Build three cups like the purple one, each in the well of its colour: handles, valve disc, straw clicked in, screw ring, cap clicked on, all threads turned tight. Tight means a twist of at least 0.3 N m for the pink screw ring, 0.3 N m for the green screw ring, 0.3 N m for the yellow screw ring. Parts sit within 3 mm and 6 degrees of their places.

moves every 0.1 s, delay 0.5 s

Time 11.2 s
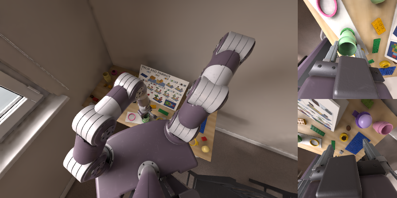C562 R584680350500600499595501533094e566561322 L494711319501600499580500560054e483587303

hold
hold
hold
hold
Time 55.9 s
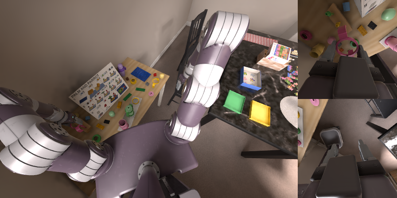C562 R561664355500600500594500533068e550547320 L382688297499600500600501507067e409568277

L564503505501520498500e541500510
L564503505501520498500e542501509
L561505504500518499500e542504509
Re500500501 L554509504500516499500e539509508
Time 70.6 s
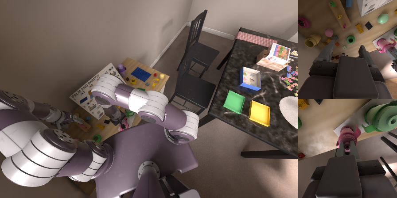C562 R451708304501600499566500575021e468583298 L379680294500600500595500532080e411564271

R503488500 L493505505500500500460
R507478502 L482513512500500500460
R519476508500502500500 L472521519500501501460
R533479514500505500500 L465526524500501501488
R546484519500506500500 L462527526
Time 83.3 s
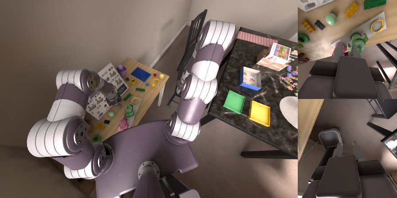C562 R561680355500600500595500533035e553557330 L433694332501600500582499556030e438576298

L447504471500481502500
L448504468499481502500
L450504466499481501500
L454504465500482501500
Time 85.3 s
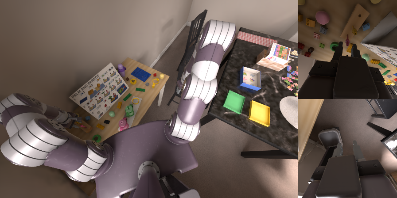C562 R561680355500600500595500533035e553557330 L372704299500600500520500598030e398587280

hold
hold
L500499499
hold
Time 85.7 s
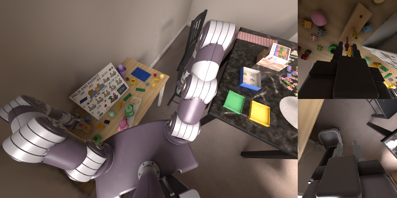C562 R561680355500600500595500533035e553557330 L372709299500600500520500598030e397589281

hold
L500486499
L501472499
L502463499
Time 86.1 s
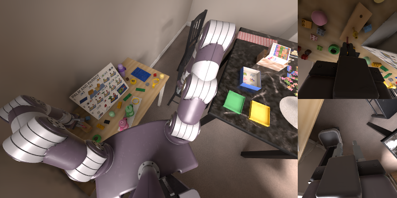C562 R561680355500600500595500533035e553557330 L372709299500600500520500598007e397589281

L504462499
L517466500
L532472501
L548478502
L558482503
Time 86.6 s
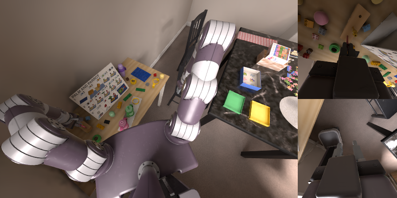C562 R561680355500600500595500533035e554557330 L372699299499600500520500598007e400581279

L563484503
L563484502
L563484502
L562485502
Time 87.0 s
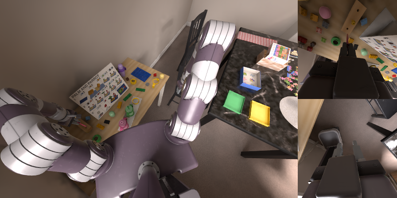C562 R561680355500600500595500533035e554557330 L384687300499600500520500598007e411569277

Re500501500 L562485502e533481502
Re500500499 L562485502e532481504
Re500501499 L561486502e532484504
L557490502
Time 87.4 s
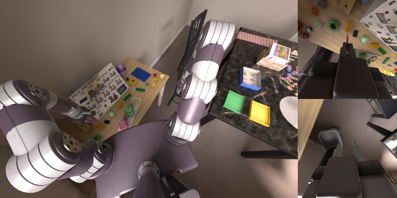C562 R561680355500600500595500533035e553557330 L407681301498600500520501598007e427560276

L544498501
L530505500
L515506500
hold
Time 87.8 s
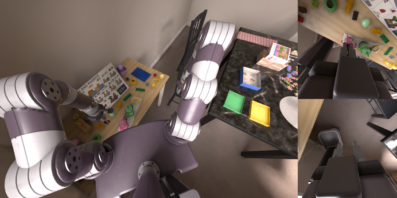C562 R561680355500600500595500533035e553557330 L436674303498600500520500598007e441552277

hold
hold
hold
L500501499
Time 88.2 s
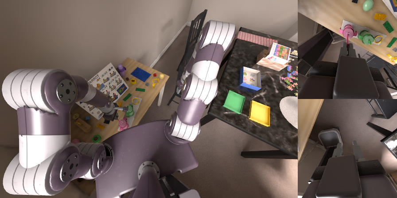C562 R560680356500600500595500533035e553557330 L450675304500600500520500598007e448553278

L499503500
L498504501
L498504501501500501500
L499503500
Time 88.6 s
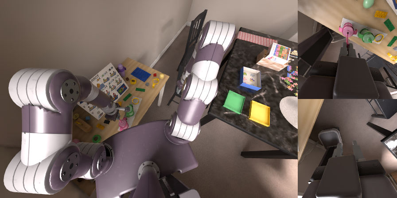C562 R561680356500600500595500533035e553557330 L450675304500600500520500598007e449553278

L499503499
L498503498
L498503499
L499503499
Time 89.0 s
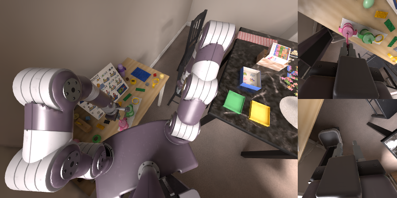C562 R561680355500600500595500533035e553557330 L450677304499600500520500598007e449554280

L500503499
L500502499
hold
hold
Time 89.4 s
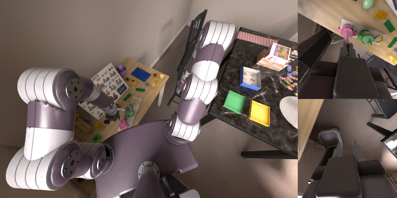C562 R561680356500600500595500533035e553557330 L449678304499600500520500598007e449555281

hold
hold
L499513498500500499500
L499527498
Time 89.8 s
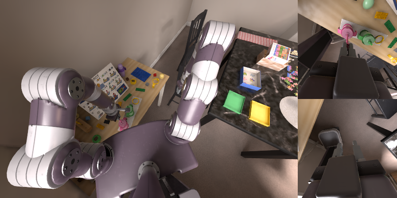C562 R561680355500600500595500533035e553557330 L450679304499600501520500598007e449556282

L499535499
Re500500501 L499536500e501533517
Re500499501 L500535499e501534508
Re501500501 L500531498e501530503
Re499500501 L500520498e500521500
L499510499e500510499
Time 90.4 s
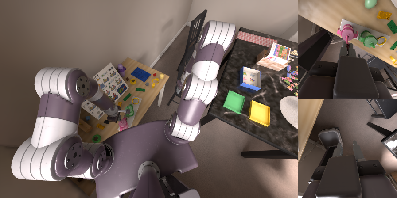C562 R561680356500600500595500533035e553557330 L449689304500600500520500598007e449564290

Re500501500 L499505499e500506498
L499507499e500508499
Re499501499 L499510499e500510500
Re500500500 L499511498e500511500
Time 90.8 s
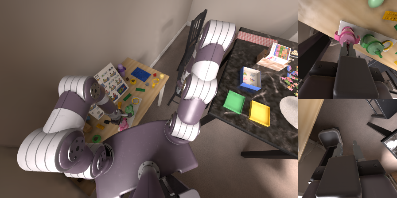C562 R561680355500600500595500533035e553557330 L450702304500600500520500598007e449576292

L499511499e501509503
Le501508504
hold
hold
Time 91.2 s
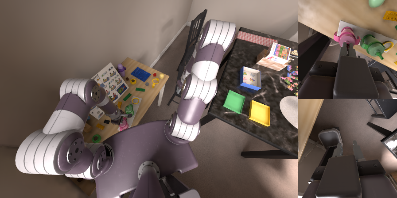C562 R560679356500600500595500533035e552557331 L449702305500600501520499598008e448577291

L499504498
L499500498500500500516
L499499499
hold
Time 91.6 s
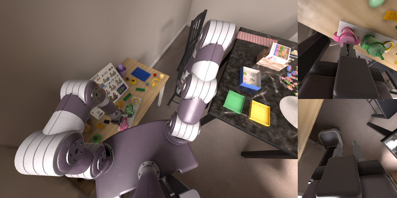C562 R560679356500600500595500533035e552557331 L449702305500600501520499598008e448577291

L500498499
hold
hold
hold
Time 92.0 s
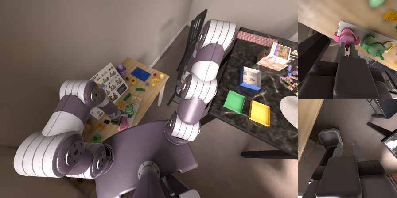C562 R561679355500600500595500533035e553557330 L450702304500600500520500598024e449577290

Re500500501 L487499494500496500540e491500491
L473499488500492500540e480499487
L457500482501487500539e468499488
L446500477500484500500e459500488
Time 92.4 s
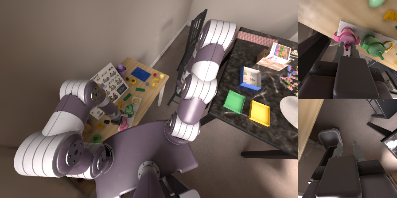C562 R561679356500600500595500533035e553557330 L450702304500600501520500598024e449577290

L441501475500482500500e455501484
Re500501501 L439502474500482500500e456503479
L438502474500482500500e456504477
Re500500501 L437501473500481501500e458504478
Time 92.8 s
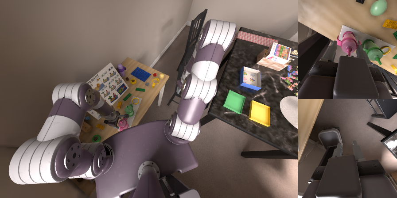C562 R560679355500600500595500533035e553557330 L436702299500600501506499600074e441577286

L438502471499481501500e460505479
Re500500500 L438502470499481501500e463506478
L439502469499481501500e463507478
L440501468499482502500e466508478
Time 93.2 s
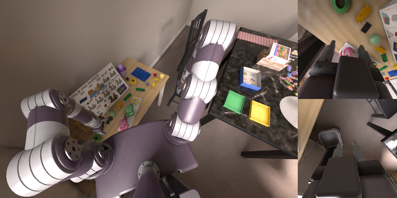C562 R561679355500600500595500533035e553557330 L414703291501600501483499598074e423578277

Re499501500 L440502467499482501500e470511477
L441501467499481501500
L441501467499481501500
L441502467499481501500
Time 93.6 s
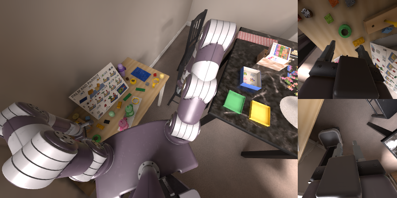C562 R561679356500600500595500533035e553557330 L388704279501600501456499590074e406580267

L441501468499482501500
L445501470499483501500
L456501476499486501500
L469500482499490501500
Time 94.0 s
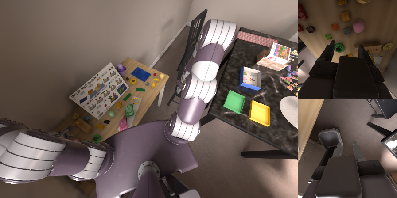C562 R561679356500600500595500533035e553557330 L363704265501600501434500575074e394585257

L483499490499494501500
hold
hold
hold
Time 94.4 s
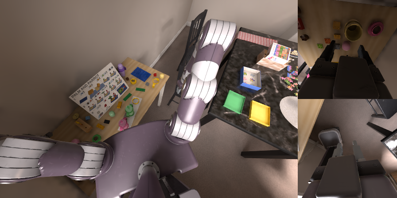C562 R561679356500600500595500533035e554557331 L341705254501600501418500557074e384594250

hold
hold
hold
hold
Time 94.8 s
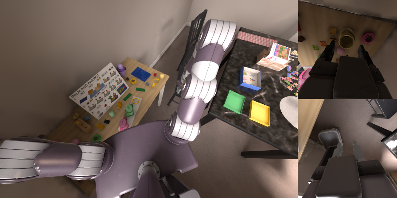C562 R561679356500600500595500533035e553557330 L336705251501600500415500552074e382596248

hold
L502509498
L502519497
L502523497
L501520498500500501500
L501512499
hold
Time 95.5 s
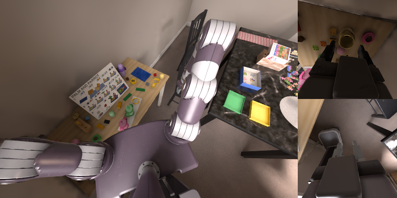C562 R561679356500600500595500533035e553557330 L337708251500600500415500552074e382597248

L501499500
L501499500500500500460
L501499500500500500460
L500499499500501500460
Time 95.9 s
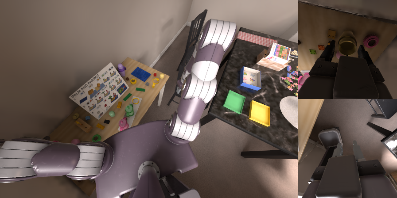C562 R561679356500600500595500533035e554557330 L337715250500600500415500552074e381603248

L500499499501501500490
L501499499501500500490
L501499499500499501490
hold
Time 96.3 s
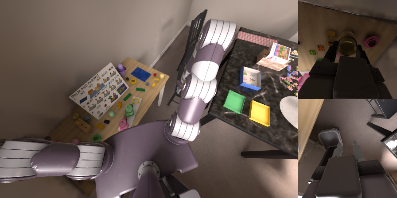C562 R561679356500600500595500533035e554557330 L337715251500600500415500552055e380604248

L501499500500500500500
hold
hold
hold
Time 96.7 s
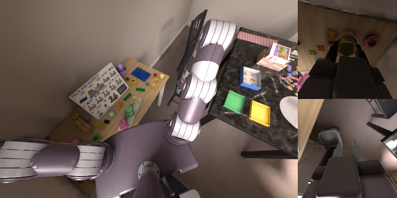C562 R561679356500600500595500533035e554557331 L337715250500600500415499552055e380603248

L500485499
L501472500
L504466503
L510467509
L519474522
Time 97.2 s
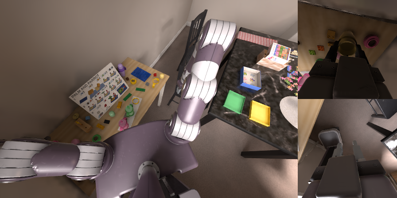C562 R561679356500600500595500533035e554557330 L337715250500600500415500552055e380603248

L529483534
L536488542
L540490546
L542491547
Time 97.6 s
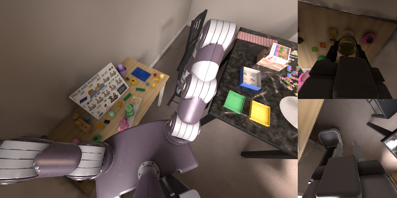C562 R561679356500600500595500533035e554557331 L338704252499600500415499552055e384592249

Re500500501 L543491546e526487526
L544491545e528489525
L545491544
L546491544500500499500
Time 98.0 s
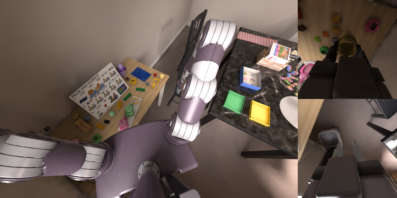C562 R561679356500600500595500533035e553557330 L350697267499600500415499552055e392583259

L546491543
L546491542
L547491542
L548491541
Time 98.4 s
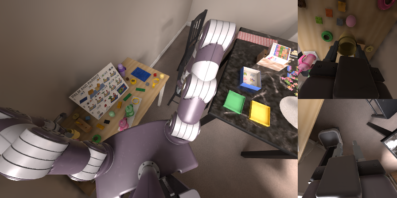C562 R561680355500600500595500533035e553557331 L368694287499600500415499552055e403578270

L549491540
L550491539
L550491538
L550491538
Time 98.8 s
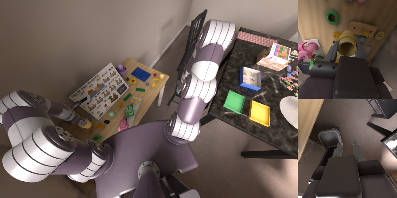C562 R561680355500600500595500533035e553557330 L388691305499600499415500552055e415574280

L551491537
L552491536
Re500500501 L552491534e529506514
L551491533e528507513
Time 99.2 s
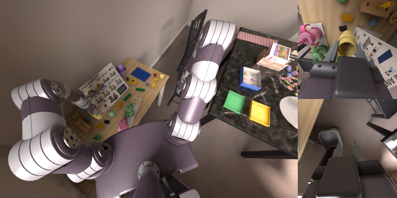C562 R561680355500600500595500533035e553557330 L408687322499600500415499552055e427572288

L550492532e527508516
L550497530e526511517
Re500501501 L550503528e526518517
L546513525
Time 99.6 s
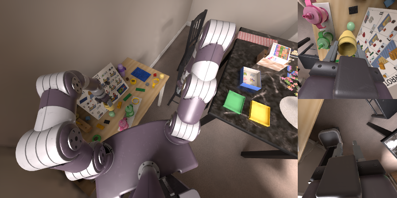C562 R561680355500600500595500533035e553557330 L430684338499600500415500552055e440573295

L540524522501500500500
L531539517
L523548512
L514544507
